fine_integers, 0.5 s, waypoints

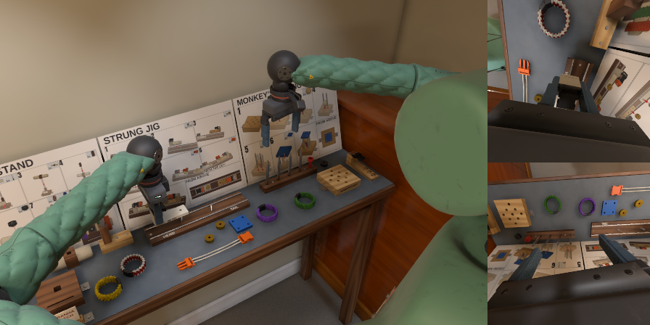R 723 -354 246, 0 0 -100, 0 100 0, 110. L 815 35 104, 0 1 -100, 98 -18 -1, 35. Camera 25 376 871, 62 -52 -58, -65 -76 -2
72279,-35350,24629,2,-31397,1,11000,81513,3462,10402,-24026,-20104,-39,3533

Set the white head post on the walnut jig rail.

72381,-35363,24540,4,-31396,6,11000,83828,2249,7150,-24082,-20200,-86,2504
